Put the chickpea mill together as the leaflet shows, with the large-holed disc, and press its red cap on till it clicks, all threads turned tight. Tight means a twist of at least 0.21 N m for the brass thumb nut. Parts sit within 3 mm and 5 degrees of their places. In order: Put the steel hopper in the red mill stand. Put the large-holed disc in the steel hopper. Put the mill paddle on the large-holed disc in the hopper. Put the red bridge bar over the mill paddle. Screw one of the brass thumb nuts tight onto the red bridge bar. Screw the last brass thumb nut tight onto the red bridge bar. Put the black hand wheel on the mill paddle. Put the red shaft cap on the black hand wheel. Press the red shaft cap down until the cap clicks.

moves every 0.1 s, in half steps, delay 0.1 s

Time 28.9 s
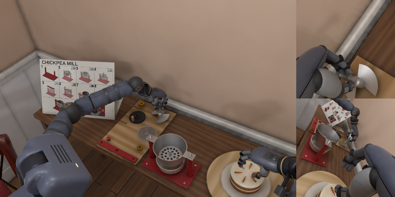C542 R564720390478594526438466570036t515521624i524573626m506572625r490540566l479539560e550698299 L489758509500600500414500449010t515466625i524443626m506440625r490460566l478461559e396713463

L500506500t500500499i500504499m500505500
Li500501499m500505500
L500502500t500497499i500501499m501500500
Lt501490498i499504499m500501499
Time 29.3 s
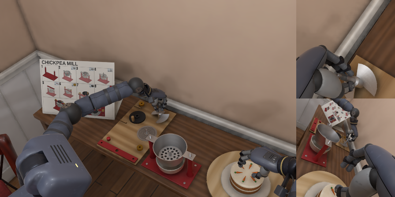C542 R564720390478594526438466570036t515521624i524573626m506572625r490540566l479539560e550698299 L489758509500600500414500449008t515467625i524445625m506444626r490460566l478461559e396714463

Lt501485496i498507498m500503498r500500497l501500497
Lm499505498
Lm499505497r500500497
L500498500i499507498m500506497r500500497l501499497
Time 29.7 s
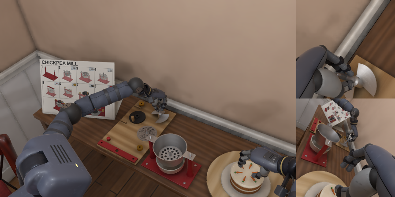C542 R564720390478594526438466570036t515521624i524573626m506572625r490540566l479539560e550698299 L489758509500600500414500449005t515465624i524446626m506443625r490460563l479461557e396714463

L500484500t501487496
L500464500r500500497
L500438490500508500500t501486495i498507497r500500497l500500498
L502420476500518500500t502485495m499507497l500500498e497466503
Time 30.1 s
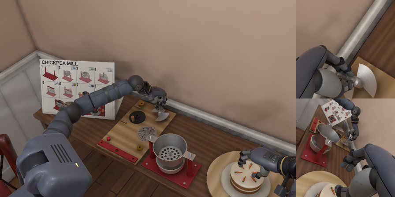C542 R564720390478594526438466570036t515521624i524573626m506572625r490540566l479539560e550698299 L489752509500600500413500451005t515465624i524447626m507443625r490460559l479460554e396711464

L504410450500532500500t502483494i498508497m499508496r500499498l500500498e497460505
L508410426500546500500l500499498
L511416408500558500500r499499499
L511422400500564500500r499499499
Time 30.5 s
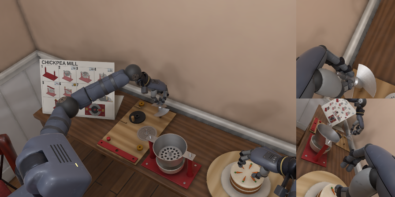C542 R564720390478594526438466570036t515521624i524573626m506572625r490540566l479539560e550698299 L491733494500600501402500481003t515464624i525448625m506442625r490459557l479459552e395704464

L511432391500570500500
L512440387498574501500m499509496r500499499l500499499
L513450384498574501500
L514458380498574500500e548484491
